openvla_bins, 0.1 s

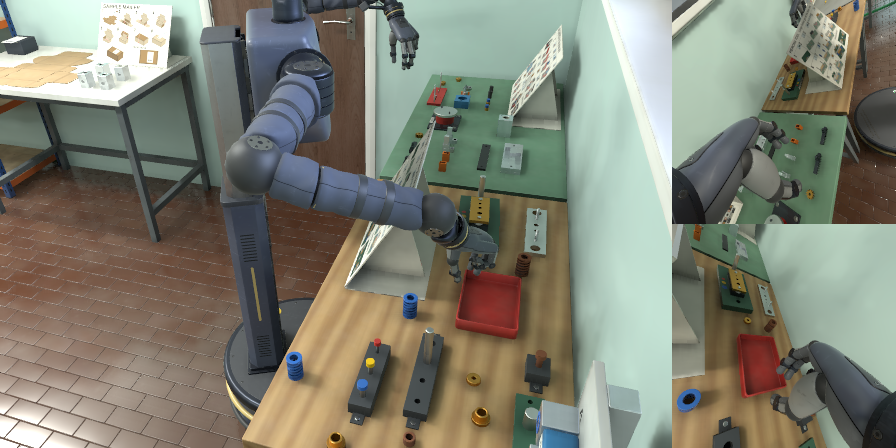R 259 95 1094, 7 81 59, 83 -38 41, 30, tips 14 25 124, 24 70 125, 6 69 125, -10 40 66, -21 39 60. L 209 -526 1784, 4 83 56, -45 -49 75, 57, tips 15 -11 124, 24 -82 125, 6 -83 126, -10 -40 66, -21 -40 59. Base. Camera 1672, -4 -83 -56

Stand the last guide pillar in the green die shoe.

116 136 116 129 136 133 79 128 128 128 128 128 128 128 128 128 128 128 128 128 128 128 128 128 128 128 128 128 150 128 128 128 128 128 128 128 128 128 128 128 128 128 128 128 128 128 128
